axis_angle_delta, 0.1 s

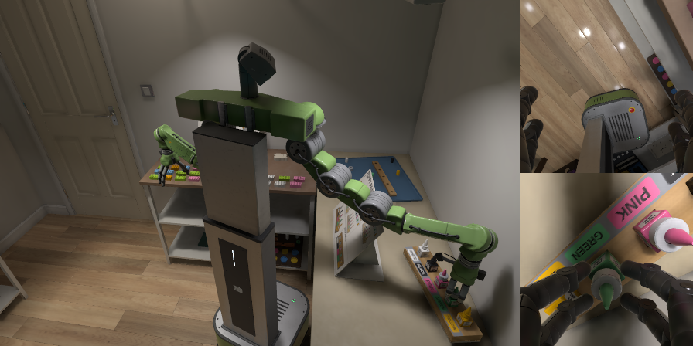R 23 -786 99, 0 0 -100, 99 -15 0, 27, tips 19 -22 147, 18 21 146, -18 22 146, -18 -22 146. L 76 543 162, 0 0 -100, 96 -30 0, 126, tips 18 74 147, 18 -74 147, -18 -74 147, -18 74 147. Base. Camera -891 -603 1061, 71 45 -54, 50 -86 -5

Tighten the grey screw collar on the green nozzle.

right position: 0.0 0.0 0.0; rotation: 0.00 0.01 1.00 30.5; gripper: 2.7; thumb: 0.0 0.1 -0.1; index: 0.0 0.0 0.0; middle: 0.0 0.0 0.0; ring: 0.0 0.0 0.0
left position: 0.0 0.0 0.0
base: 0.0 0.0 0.0
